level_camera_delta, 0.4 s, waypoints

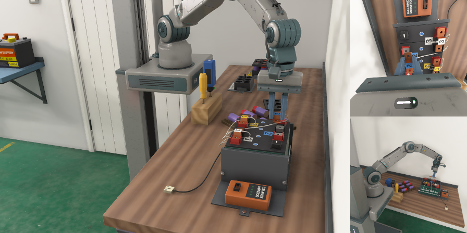R 262 394 879, -1 100 -1, -94 -1 35, 19. Base. Camera 583, -2 40 92, 100 6 0

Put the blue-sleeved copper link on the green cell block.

R508517497500500500481
